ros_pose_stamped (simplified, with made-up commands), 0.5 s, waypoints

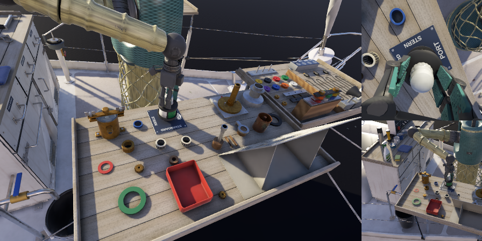R 591 -164 121, 0 0 -100, -63 78 0, 56. Base. Camera 1131 -471 629, -57 41 -71, 48 87 12
pose: {position: {x: 0.5914, y: -0.1637, z: 0.1209}, orientation: {x: -0.334, y: 0.942, z: -0.001, w: 0.001}}
gripper: {position: 0.0558}
base: {forward: 0.0000, left: 0.0000, turn_left: 0.000}

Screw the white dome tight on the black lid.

pose: {position: {x: 0.5914, y: -0.1633, z: 0.1207}, orientation: {x: -0.366, y: 0.931, z: 0.000, w: 0.001}}
gripper: {position: 0.0294}
base: {forward: 0.0003, left: 0.0000, turn_left: 0.000}
